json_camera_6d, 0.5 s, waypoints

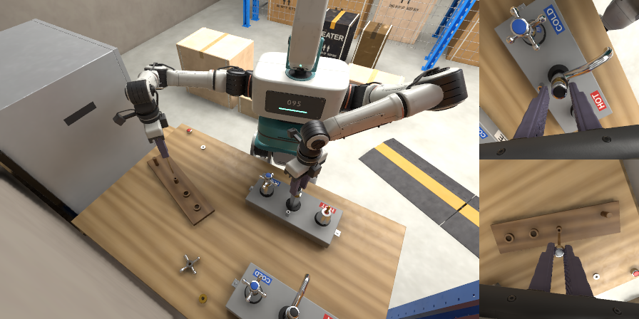R -273 -27 879, 3 63 78, -35 -72 60, 17. L 201 99 829, 3 63 78, 81 -47 35, 35. Base. Camera 870, -3 -63 -78
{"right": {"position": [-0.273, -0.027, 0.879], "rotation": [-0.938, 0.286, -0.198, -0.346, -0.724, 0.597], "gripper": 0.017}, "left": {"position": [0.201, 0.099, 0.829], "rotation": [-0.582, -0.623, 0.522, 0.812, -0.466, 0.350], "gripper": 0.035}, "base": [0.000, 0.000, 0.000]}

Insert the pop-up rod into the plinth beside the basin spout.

{"right": {"position": [-0.273, -0.027, 0.879], "rotation": [-0.938, 0.286, -0.198, -0.347, -0.724, 0.597], "gripper": 0.009}, "left": {"position": [0.201, 0.098, 0.829], "rotation": [-0.823, -0.429, 0.373, 0.568, -0.648, 0.507], "gripper": 0.018}, "base": [0.000, 0.000, 0.000]}
